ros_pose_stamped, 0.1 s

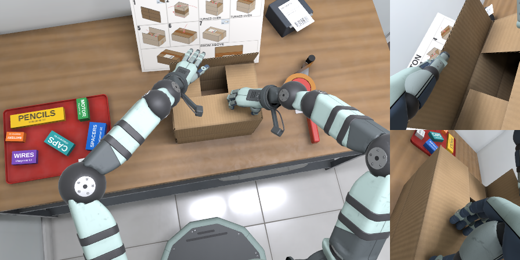R 532 -145 208, 1 1 -100, 50 87 1, 51, tips 12 8 105, 17 71 105, 3 73 105, -10 71 102. L 628 -4 244, 8 -5 -100, -84 53 -9, 26, tips 47 -87 63, 22 -123 78, 3 -127 88, -14 -122 82. Base. Camera 230 59 1222, 25 -5 -97, -18 -98 1
right_pose: {position: {x: 0.5315, y: -0.1449, z: 0.2080}, orientation: {x: 0.257, y: 0.966, z: 0.004, w: 0.005}}
right_gripper: {position: 0.0511}
right_thumb: {thumb_x: 0.0123, thumb_y: 0.0079, thumb_z: 0.1046}
right_index: {index_x: 0.0174, index_y: 0.0707, index_z: 0.1053}
right_middle: {middle_x: 0.0033, middle_y: 0.0725, middle_z: 0.1053}
right_ring: {ring_x: -0.0101, ring_y: 0.0713, ring_z: 0.1018}
left_pose: {position: {x: 0.6284, y: -0.0035, z: 0.2442}, orientation: {x: -0.481, y: 0.876, z: -0.040, w: 0.026}}
left_gripper: {position: 0.0256}
left_thumb: {thumb_x: 0.0470, thumb_y: -0.0871, thumb_z: 0.0628}
left_index: {index_x: 0.0224, index_y: -0.1232, index_z: 0.0781}
left_middle: {middle_x: 0.0035, middle_y: -0.1273, middle_z: 0.0878}
left_ring: {ring_x: -0.0145, ring_y: -0.1215, ring_z: 0.0820}
base: {forward: 0.0000, left: 0.0000, turn_left: 0.000}

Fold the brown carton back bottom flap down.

right_pose: {position: {x: 0.5325, y: -0.1452, z: 0.2059}, orientation: {x: 0.257, y: 0.966, z: 0.001, w: 0.003}}
right_gripper: {position: 0.0520}
right_thumb: {thumb_x: 0.0123, thumb_y: 0.0084, thumb_z: 0.1046}
right_index: {index_x: 0.0174, index_y: 0.0712, index_z: 0.1054}
right_middle: {middle_x: 0.0033, middle_y: 0.0740, middle_z: 0.1063}
right_ring: {ring_x: -0.0101, ring_y: 0.0711, ring_z: 0.1018}
left_pose: {position: {x: 0.6089, y: -0.0016, z: 0.2311}, orientation: {x: -0.481, y: 0.875, z: -0.048, w: 0.029}}
left_gripper: {position: 0.0240}
left_thumb: {thumb_x: 0.0471, thumb_y: -0.0874, thumb_z: 0.0629}
left_index: {index_x: 0.0223, index_y: -0.1210, index_z: 0.0807}
left_middle: {middle_x: 0.0035, middle_y: -0.1293, middle_z: 0.0850}
left_ring: {ring_x: -0.0146, ring_y: -0.1217, ring_z: 0.0828}
base: {forward: -0.0001, left: -0.0001, turn_left: 0.000}
